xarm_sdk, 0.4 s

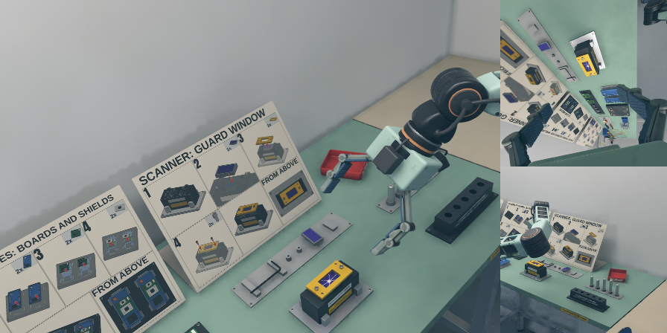R 447 40 230, 34 50 -79, -94 14 -31, 137. Camera 27 461 793, 71 -41 -57, -59 -79 -16
arm.set_servo_cartesian([447.3, 40.0, 230.4, -158.7, 31.4, -87.1])
arm.set_gripper_position(842)

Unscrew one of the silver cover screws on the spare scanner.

arm.set_servo_cartesian([464.3, 40.4, 170.6, -173.1, 15.8, -100.0])
arm.set_gripper_position(462)
